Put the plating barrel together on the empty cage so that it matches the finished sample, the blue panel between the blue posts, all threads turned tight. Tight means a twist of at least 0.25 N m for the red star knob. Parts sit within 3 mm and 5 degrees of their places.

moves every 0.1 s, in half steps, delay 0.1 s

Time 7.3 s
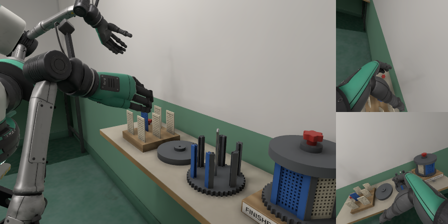C516 R471534397494556583599496509096t515488623i521606624m504606625r487607622l472604602e436582315 L454498519587548514536460416096t515512623i521394624m504394625r487393622l472396602e348499510

hold
R498490499e496472465 L498490499e495490497
R496474500501500498500e486424419 L494474499501500498500e486466489
R495454497e474382396 L491452499e479440485
R495446497e467372408 L492446498e480426483
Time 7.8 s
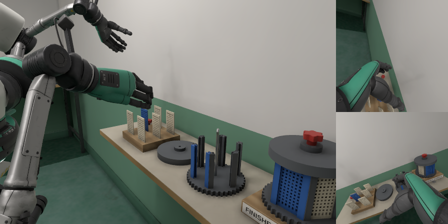C516 R470527397495556583599495509096t515488623i521606624m504606625r487607622l472604602e435570303 L453491519587547514535460416096t515512623i521394624m504394625r487393622l472396602e345493509

R498450499e465380430 L497450501e486424485
R503466499e465400446 L503468502e488430488
R507484500499500502500e471428459 L508484502499500502500e493452491
R504500500e484460476 L507500500e499478495
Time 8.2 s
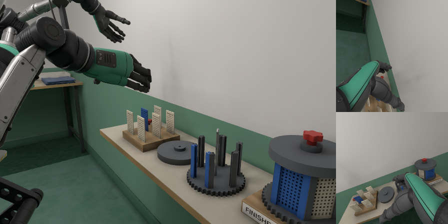C516 R470521397495556583599496509096t515488623i521606624m504606625r487607622l472604602e428549291 L454485519587548514535460416096t515512623i521394624m504394625r487393622l472396602e343479506

hold
L502500501
hold
hold
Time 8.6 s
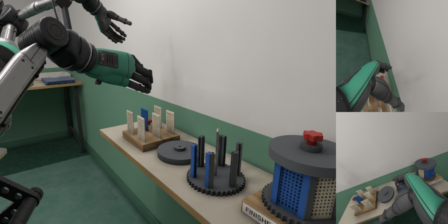C516 R471522397494556583599496509096t515488623i521606624m504606625r487607622l472604602e428548290 L454486519587548514536460416096t515512623i521394624m504394625r487393622l472396602e343479506

B500500501
R500498500 B500502508
B501504520
B502507535
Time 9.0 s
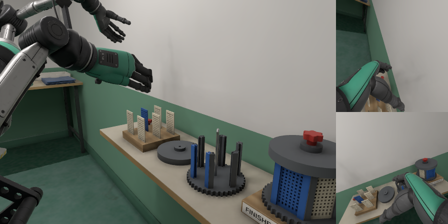C516 R471522400492556582599496512096t515488623i521606624m504606625r487607622l472604602e430548292 L451486521586548516538460416096t515512623i521394624m504394625r487393622l472396602e340479506

B503510548
B503513560
B504515569
B504516576
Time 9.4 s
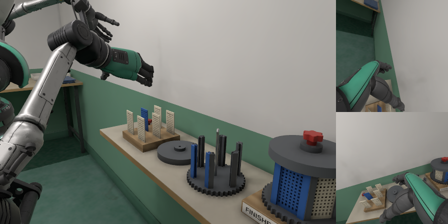C516 R469522423480556580596496527096t515488623i521606624m504606625r487607622l472604602e445548310 L430486540583548529550460423096t515512623i521394624m504394625r487393622l472396602e323479507

B504517580
B504518582
B504518581
B504516576
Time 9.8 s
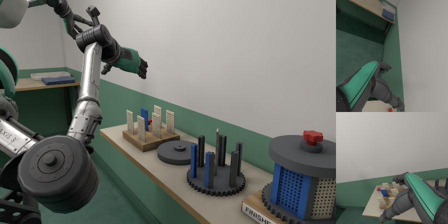C516 R459522455462556574588496548096t515488623i521606624m504606625r487607622l472604602e461548339 L396486560574548547566460436096t515512623i521394624m504394625r487393622l472396602e299479504

B504514568
B503512559
B502510547
B502507534
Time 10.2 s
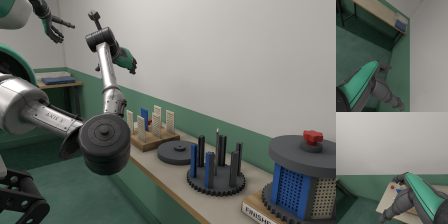C516 R447522477450556566578496562096t515488623i521606624m504606625r487607622l472604602e469548363 L367486569565548558576460448096t515512623i521394624m504394625r487393622l472396602e281479498

B502504519
hold
hold
hold
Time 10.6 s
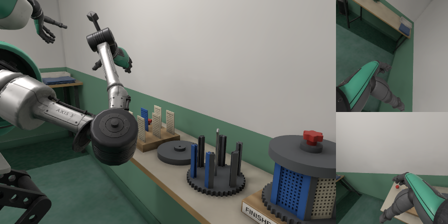C516 R444522481448556564576496565096t515488623i521606624m504606625r487607622l472604602e470548368 L361486571563548561577460451096t515512623i521394624m504394625r487393622l472396602e278479497

hold
hold
hold
hold
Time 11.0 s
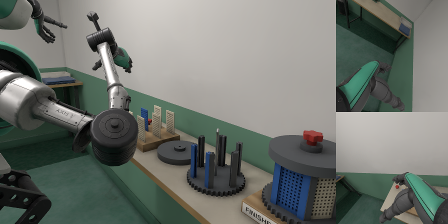C516 R444522481448556565576496565096t515488623i521606624m504606625r487607622l472604602e470548368 L361486571563548561577460451096t515512623i521394624m504394625r487393622l472396602e278479497

hold
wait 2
E498500
E483501
E454503
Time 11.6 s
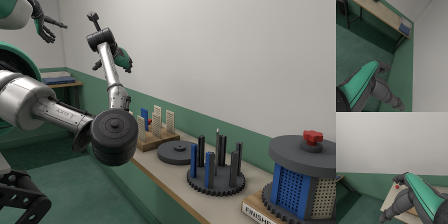C516 R444522481448556565576496564096t515488623i521606624m504606625r487607622l472604602e470548368 L361486571563548561577460451096t515512623i521394624m504394625r487393622l472396602e278479497

E419506
E387508
E368510
E364510
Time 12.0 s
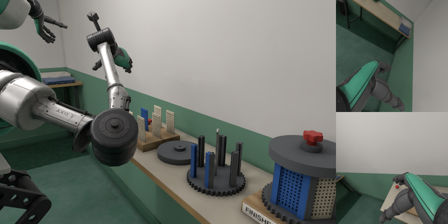C516 R444521480448556565576496565096t515488623i521606624m504606625r487607622l472604602e470548368 L361486571563548561577460451096t515512623i521394624m504394625r487393622l472396602e278479497

E378509
E407507
hold
hold
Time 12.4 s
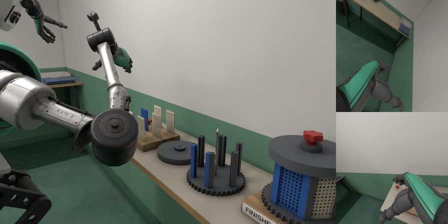C516 R444522481448556565576496565096t515488623i521606624m504606625r487607622l472604602e470548368 L362486571563548561577460451096t515512623i521394624m504394625r487393622l472396602e278479497

hold
hold
hold
hold
hold
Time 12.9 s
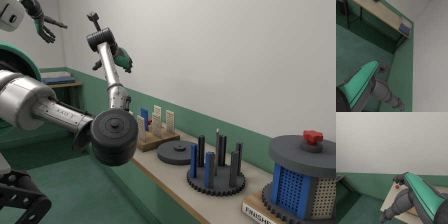C516 R444521481448556565576496565096t515488623i521606624m504606625r487607622l472604602e470548368 L362486571563548561577460451096t515512623i521394624m504394625r487393622l472396602e278479497

hold
Rr500497501
Ri501500500m501500500r500476499l501488505
Ri502500500m502500500r501442481l504457504
Ri502500500r502441455l507438480
Rr503463450l505451456
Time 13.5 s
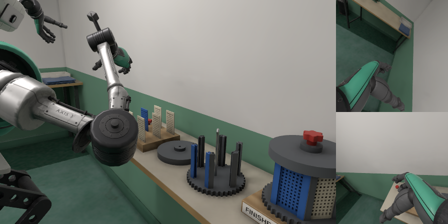C516 R444521481448556565576496564096t515488623i523605624m506606625r488550602l476560604e470548368 L362486571563548561577460451096t515512623i521394624m504394625r487393622l472396602e278479497

Rr501489468l503479458
Rr501499490
Rr500500498l500501492
Rr500500498l500501497
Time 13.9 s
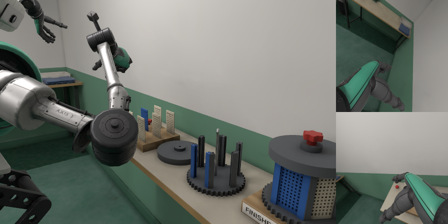C516 R444521480448556565576496564096t515488623i523606624m506606625r490539571l479539562e470548368 L362486571563548561577460451096t515512623i521394624m504394625r487393622l472396602e278479497

Rr500501496l500500497 L504502499499502498500
Rr500501496 L512508495495504494500
Rr500500498 L522514490490506491500e503502505
Rr500500499 L534522485486508485500e503502505
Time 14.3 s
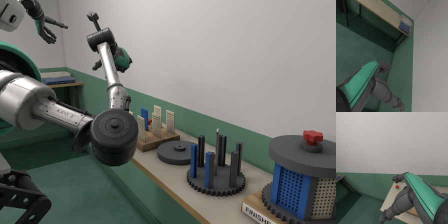C516 R444522481448556565576496564096t515488623i523606624m506606625r490540566l478539559e470548368 L364487570566548558575456450096t515512623i521394624m504394625r487393622l472396602e278480497

L544526480479512479500e503504509
L554532472472516473500e502508513
L563532464467516469500e504510516
L569532456463516464500e504514520
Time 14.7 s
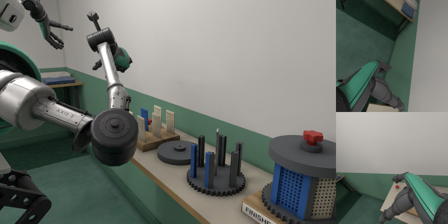C516 R444521480448556565576496565096t515488623i523606624m506606625r490540566l478539559e470547368 L375493564579543543561435454096t515512623i521394624m504394625r487393622l472396602e279480500

L576528447456518458500e504518522
L580520440450516452500e504520522
L580512434442514448500e505522524
L579498431437510446500e505524526
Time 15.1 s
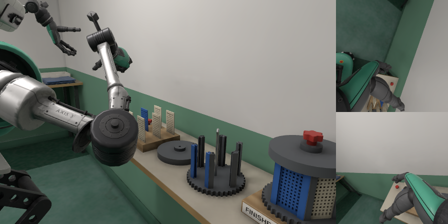C516 R444522480448556565576496564096t515488623i523606624m506606625r490540566l478539559e470548368 L392497552594526523531408475096t515512623i521394624m504394625r487393622l472396602e280484504

L576484435430508442500e504526528
L569470441424504440500e506530529
L560458451416498440500e504534528
L552448465409492440500e504538528
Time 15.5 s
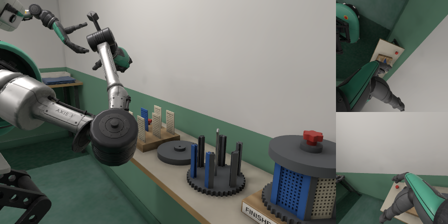C516 R445522480448556565576496564096t515488623i523606624m506606625r490540566l478539559e470547368 L408490540598490517485406531096t515512623i521394624m504394625r487393622l472396602e281488509

L542442485402488442500e505538526
L530440503397486445500e505540526
L518446522394482448500e503544526
L510456538389480453500e501548525
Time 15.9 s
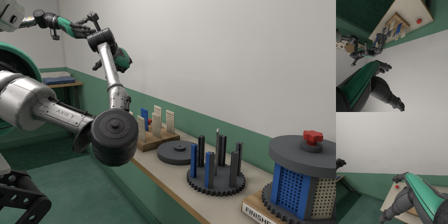C516 R445521481448556565576496564096t515488623i523606624m506606625r490540566l478539559e470548368 L413479541589474538454450573096t515512623i521394624m504394625r487393622l472396602e282495514

L501474552385478458500e501550523
L495494567381476465500e499548518
L489518574379476471500e499550516
L484542575380476477500
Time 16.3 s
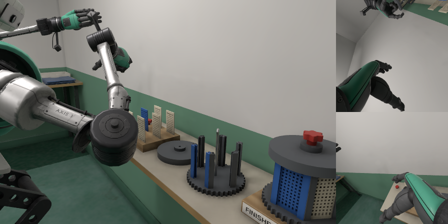C516 R445522480448556565576496564096t515488623i523606624m506606625r490540566l478539559e470548368 L412477554575495565438529573096t515512623i521394624m504394625r487393622l472396602e282503518

L482566568380478483500
L481584557383480488500e497552510
L480596540383482493500e498554508
L479606521387484500500
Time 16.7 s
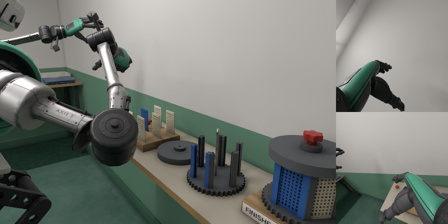C516 R445522481448556565576496564096t515488623i523606624m506606625r490540566l478539559e470547368 L407497567568547556438578510096t515512623i521394624m504394625r487393622l472396602e281513519

L480606503393488504500
L482604484398490507500
L480598469403494509500
L480588456409496511500e494534498
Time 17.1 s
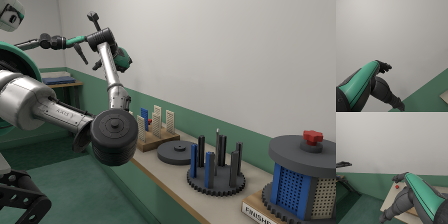C516 R445521480448556565576496565096t515488623i523606624m506606625r490540566l478539559e470547368 L404516563565573521437567460096t515512623i521394624m504394625r487393622l472396602e280521519

L480576448416500511500e491528495
L479562444424502511500e492520493
L479550444432504511500
L481538444441506510500
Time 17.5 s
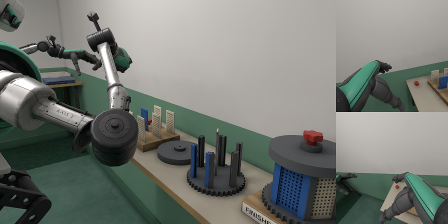C516 R445522481448556565576496565096t515488623i523606624m506606625r490540566l478539559e470548368 L400530551561577479434533432096t515512623i521394624m504394625r487393622l472396602e278527517

L482530449449506510500
L484520454456506508500
L486514463465506506500
L488510469474506505500
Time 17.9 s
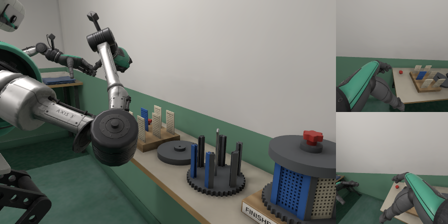C516 R444521481448556565576496565096t515488623i523606624m506606625r490540566l478539559e470548368 L396535540556567451430506429096t515512623i521394624m504394625r487393622l472396602e277531516

L492506479482504505500e495502496
L495502488489502503500e498492499
L497500495
hold
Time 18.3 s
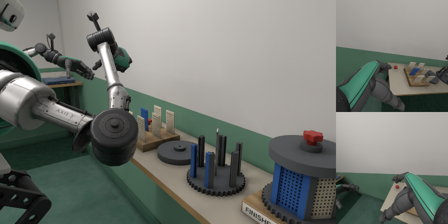C516 R444522480448556565576496565096t515488623i523606624m506606625r490540566l478539559e470548368 L396536538554564446429500430096t515512623i521394624m504394625r487393622l472396602e277530516

hold
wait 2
R498498499501500502500
R493498502502498509500
R485494502501496517500e499498498
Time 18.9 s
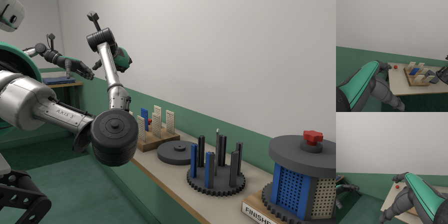C516 R444521481447555565576497565096t515488623i523606624m506606625r490540566l478539559e470548368 L396536538554564446429500430096t515512623i521394624m504394625r487393622l472396602e277530516

R476490503502494528500e501494496
R470486504506494537500e500494494
R463484504505492547500e501500496
R462474503506490558500e499498496
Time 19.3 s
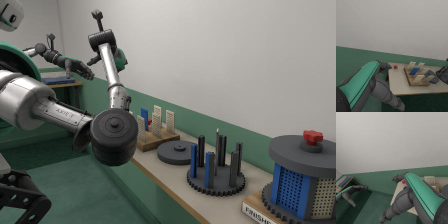C516 R437518481433539563572514568096t515488623i523606624m506606625r490540566l478539559e470547367 L396536538554564446429500430096t515512623i521394624m504394625r487393622l472396602e277530516

R460464503504488570500e499496496
R460456501501488580500e499496496
R467446499499488589500e501496496
R476440497498490599500e500498494
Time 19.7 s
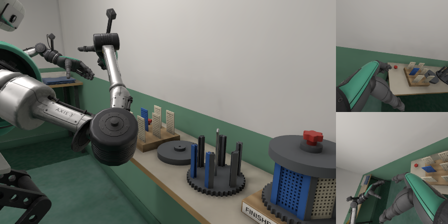C516 R429508481418498557549548573096t515488623i523606624m506606625r490540566l478539559e470546367 L396536538554564446429500430096t515512623i521394624m504394625r487393622l472396602e277530515

R490432497495490609500e500498494
R505428497491488616500e498498493
R525426499487486623500e500496494
R544432500482486630500e498498493
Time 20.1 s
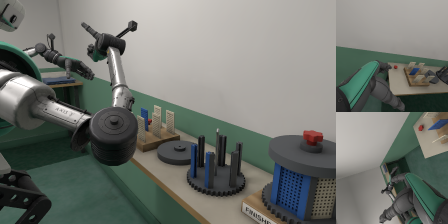C516 R432490481445437555485573567096t515488623i523606624m506606625r490540566l478539559e470545365 L396536538554564446429500430096t515512623i521394624m504394625r487393622l472396602e277530515

R565440505480486638500e500500494
R585452510479486642500e499498496
R600470515476486645500e500498494
R610490516475484647500e498498493
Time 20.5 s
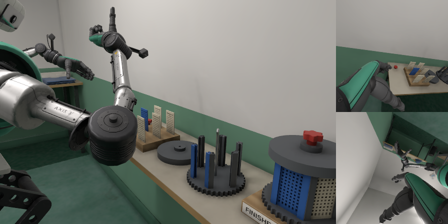C516 R449481484503424565427543553096t515488623i523606624m506606625r490540566l478539559e471544364 L396536538554564446429500430096t515512623i521394624m504394625r487393622l472396602e277530516

R614514517477484650500
R613536519479486650500
R607556519479488650500
R597574516481492649500
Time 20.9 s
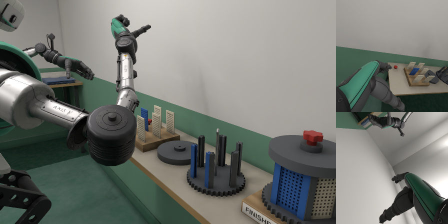C516 R473489488554472580417464543096t515488623i523606624m506606625r490540566l478539559e470544362 L396536538554564446429500430096t515512623i521394624m504394625r487393622l472396602e277530516

R584588512482494647500
R569600508483498641500
R553604503483500635500
R538606499483504628500
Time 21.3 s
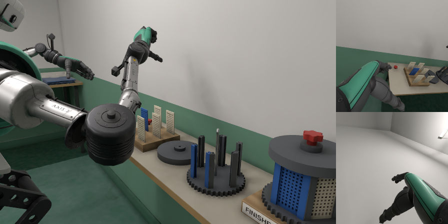C516 R488514491541545579490416553096t515488623i523606624m506606625r490540566l478539559e470543361 L396536538554564446429500430096t515512623i521394624m504394625r487393622l472396602e277530516

R523600494485508623500e499496496
R507596490483512614500e499496496
R498586487484512604500e499494496
R490578485483512593500e499496496
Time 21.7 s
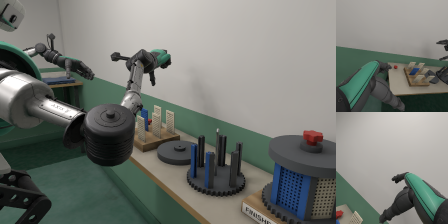C516 R488532489504570571547436561096t515488623i523606624m506606625r490540566l478539559e470542360 L396536538554564446429500430096t515512623i521394624m504394625r487393622l472396602e277530515

R486566483483512585500e501496496
R482556484484512575500e501496498
R479546486486512563500e501496498
R481536486487510550500
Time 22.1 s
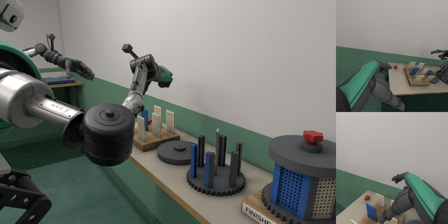C516 R484544485471572563576477560096t515488623i523606624m506606625r490540566l478539559e470542359 L396536538554564446429500430096t515512623i521394624m504394625r487393622l472396602e277530515

R485528487488508540500
R488520490492506529500
R492512493495504517500
R497504497498502508500
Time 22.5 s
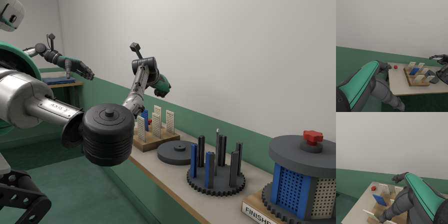C516 R481548483459568560582499557096t515488623i523606624m506606625r490540566l478539559e470542359 L396536538554564446429500430096t515512623i521394624m504394625r487393622l472396602e277530516

hold
hold
hold
Rt500503501i500494501m500497500
R498498499t500509501i500488501m500491500
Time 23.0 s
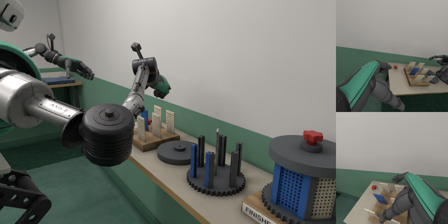C516 R481548483458568560582500557096t515488623i523604625m506606625r490540566l478539559e470542359 L396536538554564446429500430096t515512623i521394624m504394625r487393622l472396602e277530516

R498496499t500512501i501486501m500488500
Rt500511500i501488500m500488500
R500496500t500511500i500489500m500488500
R500496500t500513500i500489500m500488500
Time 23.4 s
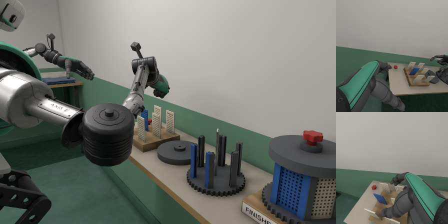C516 R480548483458568560582500557071t515503624i524587626m506591625r490540566l478539559e470542359 L396536538554564446429500430096t515512623i521394624m504394625r487393622l472396602e277530516

Rt500514500i500488500m500488500
R500496500t500512500i500488500m500488500
R500496500t500510500i500488500m500488500
R500496500t500509500i500494500m501488500
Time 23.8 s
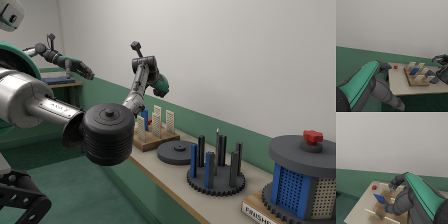C516 R481547483458568560582500557040t515518624i524572626m506575625r490540566l478539559e470542359 L396536538554564446429500430096t515512623i521394624m504394625r487393622l472396602e277530516

R500496500t500509500i500494500m501495500
Rt500505500m500495500
R500496500t500503500m500496500
Rt500502499i500497499m500498499
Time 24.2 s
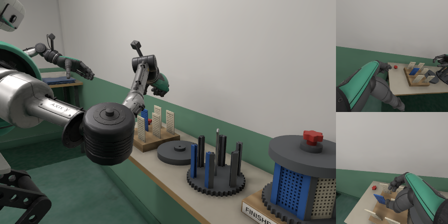C516 R481547483458568560582500557026t515526624i524566626m506567625r490540566l478539559e470542359 L396536538554564446429500430096t515512623i521394624m504394625r487393622l472396602e277530516

R500496500t501511497i499494498m500495498r500500498l501501499
R501496498t500502500i500499500m500499500r500500499l501500500
Rt500507498i499497499m500496499r500500499l500500499
R500500500t501512497i499495499m499493498r500500497l500500497
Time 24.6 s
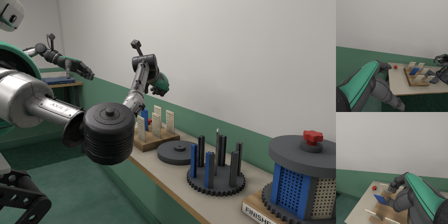C516 R481546483458568560582500557017t515531623i523563625m506564625r490540565l479539559e470541359 L396536538554564446429500430096t515512623i521394624m504394625r487393622l472396602e277530516

R503524503t500497501i500503501m500502501r500500501l500500501
R508550507
R514564508498498501500t499490503r500500502l500500502
R516558511r500500501l500500501
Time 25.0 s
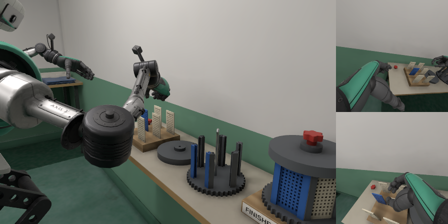C516 R483555484458569559582500558021t515529624i523565626m506565625r490540566l479539559e469544360 L396536538554564446429500430096t515512623i521394624m504394625r487393622l472396602e277530516

R516550511
R510540507
R505522504
R502506501
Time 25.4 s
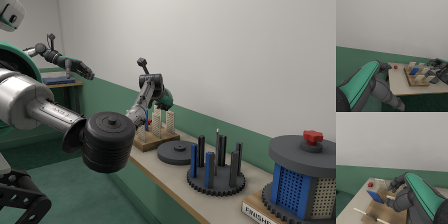C516 R484562486457569559581500558023t515528625i523565626m506566625r490540566l478539560e469547361 L396536538554564446429500430096t515512623i521394624m504394625r487393622l472396602e277530516

hold
hold
R501514502t500507500i500494500m500495500e500498500
R502530507
R503542509t500506500i500494500m500494500
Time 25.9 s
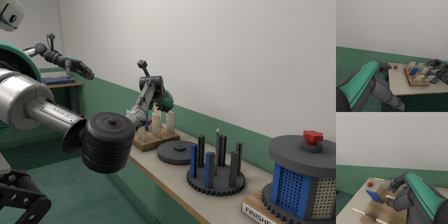C516 R485565486458569559582500558014t515533625i523561626m506562626r490540566l478539560e469547361 L396536538554564446429500430096t515512623i521394624m504394625r487393622l472396602e277530515

R502542507t500506500i500493500m500494500
R501538504500502500500t500505500i500494500m500494500
R499530502t500505500i500493500m500494500
R500518500t500506499i500495499m500494499
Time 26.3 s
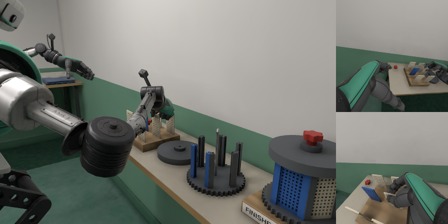C516 R485573488458569559582501557002t515538625i524554627m507555626r490540566l478539560e468550362 L396536538554564446429500430096t515512623i521394624m504394625r487393622l472396602e277530515

Rt500504498i500497498m500499499
Rt500509497i499496498m499498498r500500498l501501498
Rt501510496i499495498m499497498r500500497
Rr500500497l501500497
